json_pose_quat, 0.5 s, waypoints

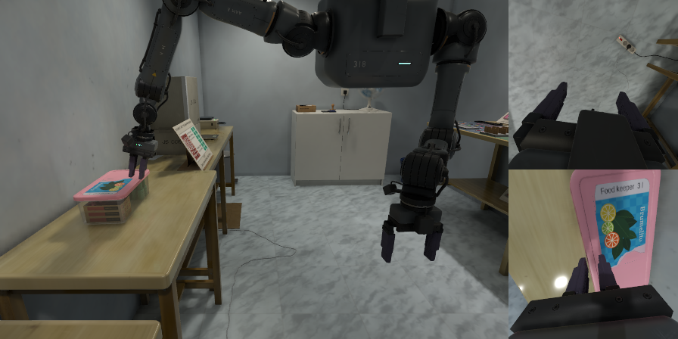R 27 -776 119, 0 -26 -97, 0 -97 26, 22. L 390 -37 14, 0 0 -100, 0 -100 0, 94. Base. Camera 962 -424 408, -96 4 -29, 5 100 -1
{"right": {"position": [0.027, -0.776, 0.119], "rotation": [0.132, 0.991, 0.000, 0.001], "gripper": 0.022}, "left": {"position": [0.390, -0.037, 0.014], "rotation": [0.000, -1.000, 0.000, 0.000], "gripper": 0.094}, "base": [0.000, 0.000, 0.000]}

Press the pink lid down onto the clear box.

{"right": {"position": [0.027, -0.733, 0.197], "rotation": [0.031, 1.000, -0.004, 0.000]}, "left": {"position": [0.390, -0.038, 0.014]}}
